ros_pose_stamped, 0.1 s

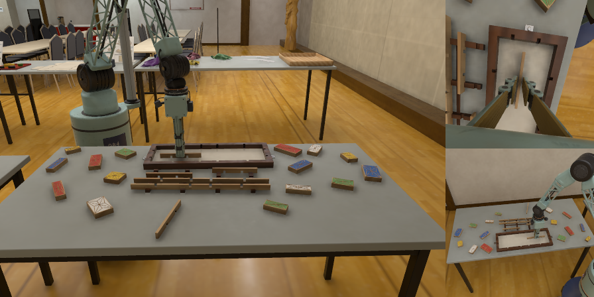R 647 31 39, 0 0 -100, -72 69 0, 16. Base. Camera 1622 -699 585, -65 65 -41, 71 71 0
pose: {position: {x: 0.6470, y: 0.0311, z: 0.0386}, orientation: {x: -0.392, y: 0.920, z: 0.001, w: 0.002}}
gripper: {position: 0.0159}
base: {forward: 0.0000, left: 0.0000, turn_left: 0.000}

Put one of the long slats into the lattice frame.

pose: {position: {x: 0.6481, y: 0.0307, z: 0.0538}, orientation: {x: -0.391, y: 0.920, z: 0.001, w: 0.002}}
base: {forward: -0.0001, left: 0.0000, turn_left: 0.000}
